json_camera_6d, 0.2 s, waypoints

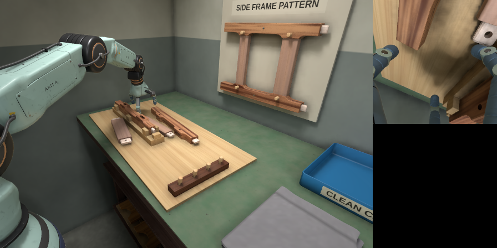R -233 -95 1116, 2 71 70, -89 33 -31, 120, tips 0 -68 146, 59 34 147, -59 34 147. Base. Camera 467, -1 -89 -45
{"arm": {"position": [-0.233, -0.095, 1.116], "rotation": [0.455, 0.617, -0.642, -0.890, 0.333, -0.310], "gripper": 0.120, "thumb": [0.000, -0.068, 0.146], "index": [0.059, 0.034, 0.147], "middle": [-0.059, 0.034, 0.147]}, "base": [0.000, 0.000, 0.000]}

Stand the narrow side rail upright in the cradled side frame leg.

{"arm": {"position": [-0.231, -0.091, 1.116], "rotation": [0.454, 0.618, -0.642, -0.891, 0.333, -0.309], "gripper": 0.120, "thumb": [0.000, -0.068, 0.146], "index": [0.059, 0.034, 0.146], "middle": [-0.058, 0.034, 0.147]}, "base": [0.000, 0.000, 0.000]}
